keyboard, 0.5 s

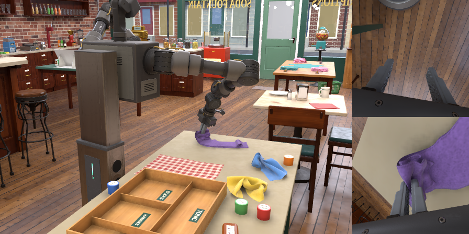R 146 593 1864, -23 91 33, 50 41 -76, 6. L -255 409 2156, 0 100 0, -86 0 52, 59. Base. Camera 657, 0 26 96, 100 0 0

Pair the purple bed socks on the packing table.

R> d7 f7 s9 i14 q3 j10 x1
